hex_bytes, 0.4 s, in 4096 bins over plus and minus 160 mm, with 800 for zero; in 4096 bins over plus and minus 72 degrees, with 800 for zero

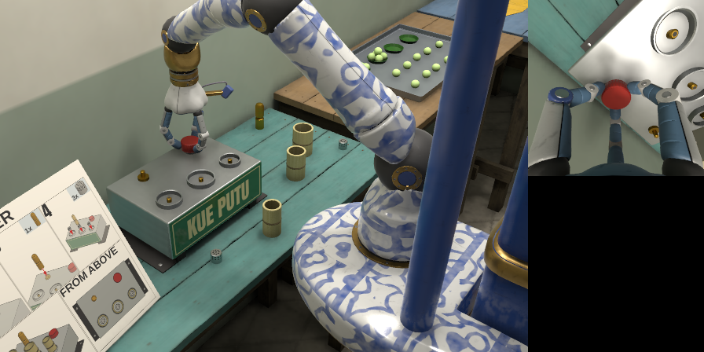R -169 696 1124, 0 100 -1, -30 -1 -95, 35, tips 0 -26 145, 22 14 146, -22 11 145. Base. Camera 1573, 0 57 82, 100 0 0

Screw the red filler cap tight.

7F98018078017FBB1CDA6800800800800800800800800800800800800
